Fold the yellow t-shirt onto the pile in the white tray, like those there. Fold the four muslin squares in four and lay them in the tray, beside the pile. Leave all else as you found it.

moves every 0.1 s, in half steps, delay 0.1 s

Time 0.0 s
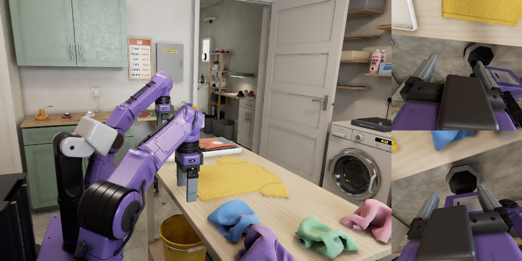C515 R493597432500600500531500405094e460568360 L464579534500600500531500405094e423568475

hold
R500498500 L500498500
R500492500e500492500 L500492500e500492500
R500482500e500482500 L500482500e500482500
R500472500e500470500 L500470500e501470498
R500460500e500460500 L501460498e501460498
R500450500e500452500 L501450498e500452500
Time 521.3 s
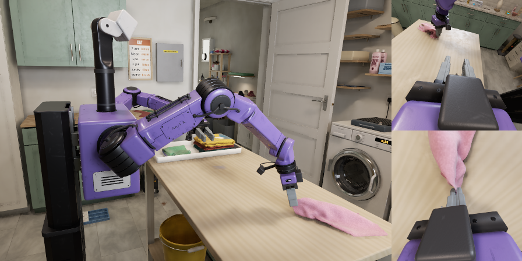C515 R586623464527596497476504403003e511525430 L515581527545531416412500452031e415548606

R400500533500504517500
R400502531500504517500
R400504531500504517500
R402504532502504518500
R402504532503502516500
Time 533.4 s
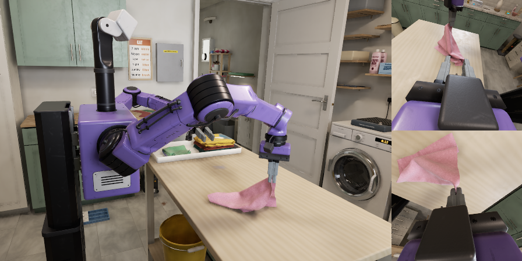C515 R564596458501600500593499464002e505521401 L515581527545531416412500452031e415547606

R462412523499550502500
R467420522499550502500
R469424521500550500500
R469424521500548500500
R471424522502548501500
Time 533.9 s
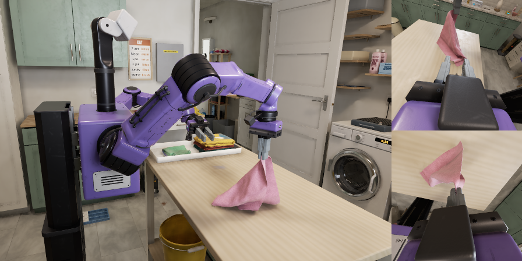C515 R555576463501600499573499432002e495509406 L515581527545531416412500452031e415547606

R471424522502548501500
R473426523500550500500
R473428523500550500500
R473430523500550500500e466474531
R475432523500548500500
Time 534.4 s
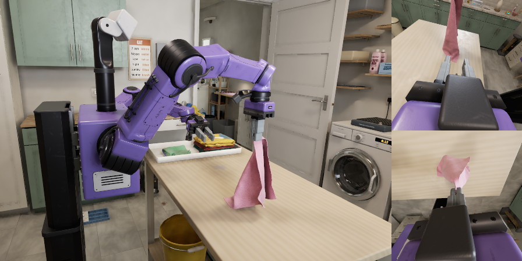C515 R550563467501600499549499413002e489503411 L515581527545531416412500452031e415547606

R478436522500548500500
R478440520500548500500
R480442523500550500500
R479444524500550500500
R479442524500550500500
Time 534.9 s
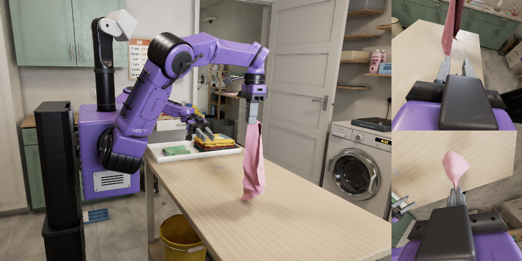C515 R545549472501600499514499401002e481497419 L515581527545531416412500452031e415547606

R479442524502548501500
R480444523500548500500
R480448523500548500500
R482454521500548500500
R485462520500544500500
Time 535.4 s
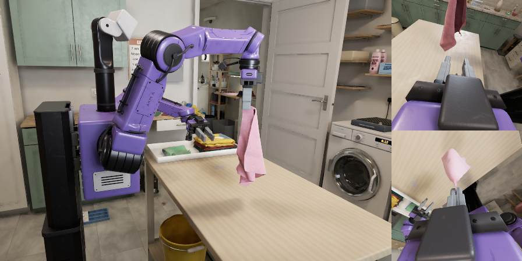C515 R541538477500600499480499402002e476495427 L515581527545531416412500452031e415547606

R490470518500540500500
R494478513500532500500
R495486509500524500500
hold
hold
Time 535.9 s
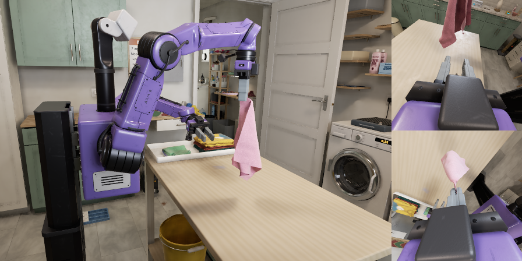C515 R539533480500600499458499409002e474495431 L515581527545531416412500452031e415547606

hold
R500498500
hold
hold
hold
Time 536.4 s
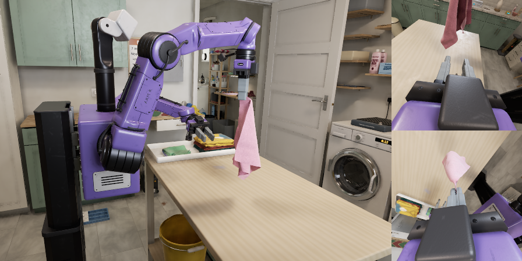C515 R539532480500600499456499410002e474495431 L515581527545531416412500452031e415547606

hold
hold
hold
hold
hold
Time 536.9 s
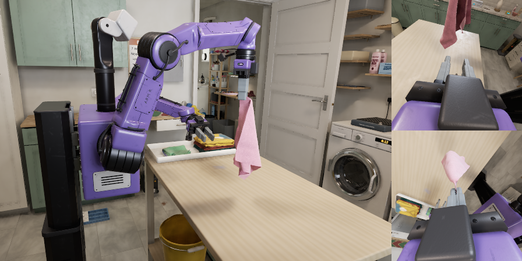C515 R539532480500600499456499410002e474495431 L515581527545531416412500452031e415547606

hold
hold
hold
hold
hold
L507500486498502499500
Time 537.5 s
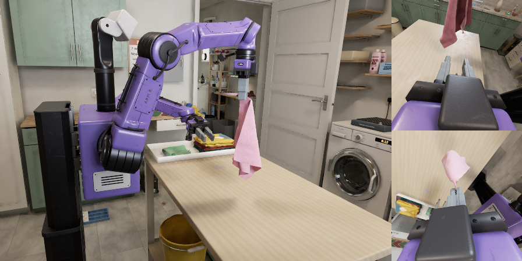C515 R539532480500600499456499410002e474495431 L515581527545531416412500452031e415547606

R500500500500502500500 L515500467496504499500
L528500442494508498500
L539502423494512498500
L546502410492514497500
L548502404493516496500
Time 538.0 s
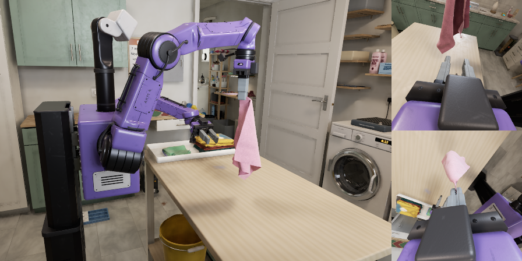C515 R539532480500600499455499411002e474495431 L520582518541528414410499457031e423547604

L548502402491514495500
L548500404491514495500
L543500411492512497500
L538500420494512498500
L530500436494508498500
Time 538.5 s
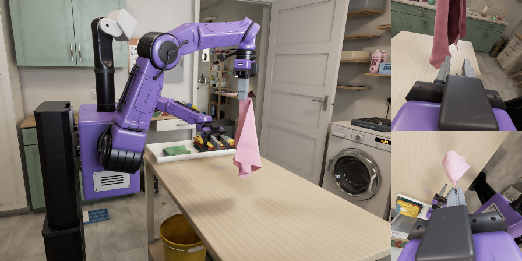C515 R539532480500600499455499411002e474495431 L529582499533523408406500466031e442551597

L523500453496506499500
L514500473
L507500486498502499500
hold
hold
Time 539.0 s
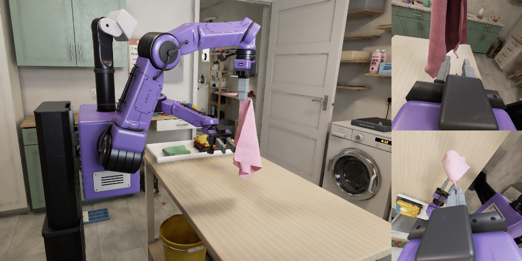C515 R539532480500600499455499411002e474495431 L533582491529521407405500470031e450553591

L498500499
hold
hold
hold
hold
hold
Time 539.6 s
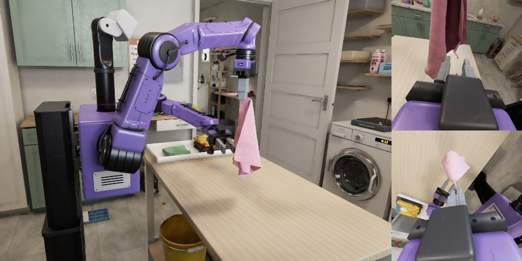C515 R539532480500600499455499411002e474495431 L533582491529520407405500470031e450553591

hold
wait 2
L503504492
L503510484
L506518470501500498500
L510522459
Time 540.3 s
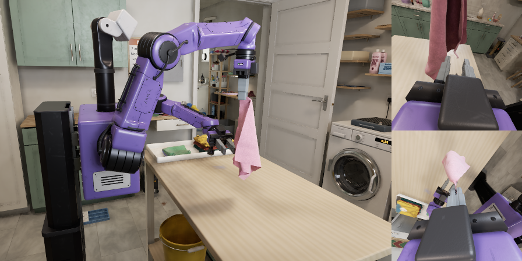C515 R539532480500600499455499411002e474495431 L533583489529520407405500470031e452554590

L512522451
L514520448
L514516452
L512512458
L512508466
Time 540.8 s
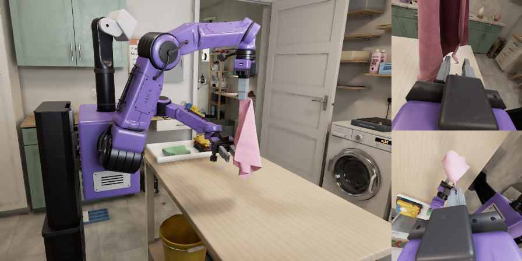C515 R539532480500600499455499411002e474495431 L536587480529520407405500470031e458557585

L509504474
L505502485
hold
L501500498
hold
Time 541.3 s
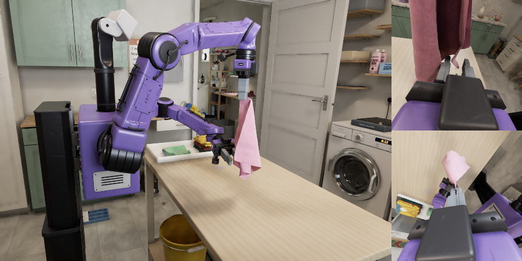C515 R539532480500600499455499411002e474495431 L537588476529520407405500470031e460558582

hold
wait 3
L498500499502500501487
L499502497502500501469
hold
hold
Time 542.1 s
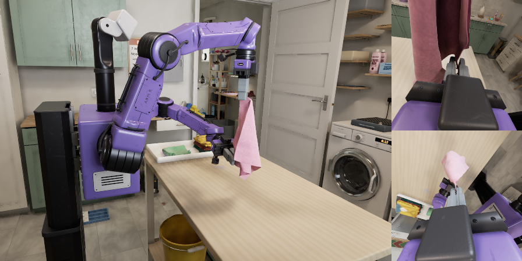C515 R539532480500600499455499411002e474495431 L537588476529521407405500470002e460557582

hold
hold
hold
hold
hold
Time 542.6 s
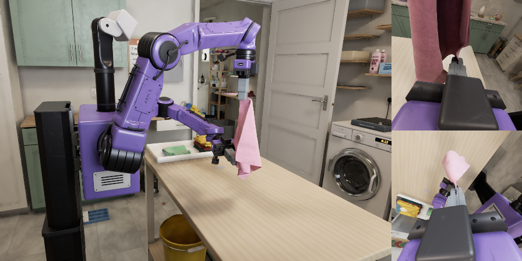C515 R539532480500600499455499411002e474495431 L537588476529521407405500470002e460557582

hold
hold
hold
hold
hold
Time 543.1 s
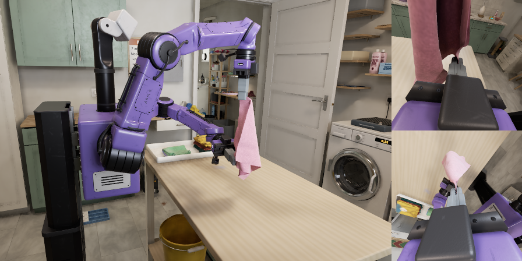C515 R539532480500600499455499411002e474495431 L537588476529521407405500470002e460557582

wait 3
R499500497505504504500 L495498509503498503500
R497502497509508505500 L489494520507498504500
R496506494516514510500 L483490537513496505500
R494510494521520513500 L477486549519496506500
R492512493526522517500 L472484558523496508500
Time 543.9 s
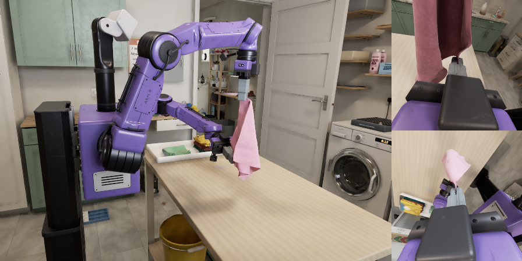C515 R539533480496600506450503414002e474495428 L535587480531527409405500468002e457551584

R492514493528524518500 L470482562524496510500
R490516492528524518500e503500448 L470482562524494510500
R488516492526526517500 L470480562524494510500
R486516493526526517500 L470478564525494508500
R486516493528524518500e499502441 L468476563525496508500
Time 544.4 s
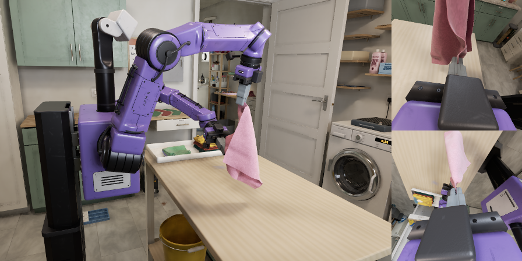C515 R537536478488596524436511424002e474495421 L529584492532542415406499465002e449538587

R485518495527522520500e510510427 L468476561526496509500
R485518495529520520500e520518416 L467476559526496511500
R485518495528518522500e525526415 L467474554530498512500
R482518496530514523500e523530419 L465474553531498515500
R478518501530512525500e524532424 L460470554533498514500
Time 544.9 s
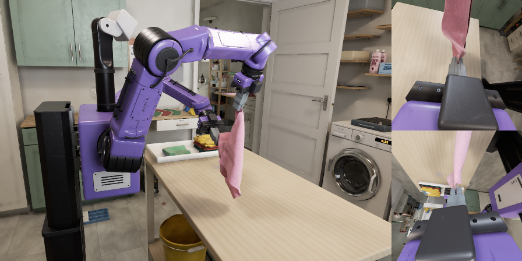C515 R534540477480587544424514436002e476497407 L523579503531558424407500462002e438523586

R475520504530512525500e523536426 L457470553533498514500
R474522508530512525500e521540427 L455468552533498514500
R472522507530512525500e521544427 L453468551533498515500
R471522509530512525500e518548428 L452468549533498515500
R470522509530512525500e518550430 L450468546533498515500
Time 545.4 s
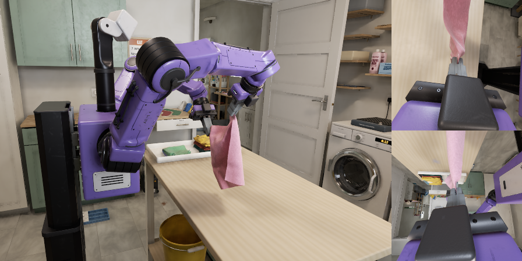C515 R529545479470570564416513447002e481506389 L513572515525577441408500461002e425508579

R469522510530512525500e515554433 L452470543533498515500
R469520510530512525500e514558435 L452472543533498514500
R469520510530510525500e518568436 L452472541533498514500e464476475
R466520512531508526500e521576438 L452474541533498515500e469486485
R466522514532506524500e525586439 L452474541533500515500e476492496
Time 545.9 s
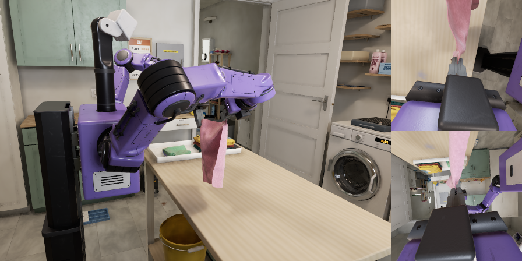C515 R523548481465552578411508455002e484515378 L504567522519589458409500460002e417502573

R463522515535504522500e524592443 L452476541533500515500e480496497
R463524515535502522500e524596449 L453478539533500515500e482496498
R461522516535502522500e521598457 L452478536533500515500e485498499
R460522518535502522500e519596464 L452478534533500515500e488498498
R460520518533504522500e514588471 L454480531533500515500e491498497
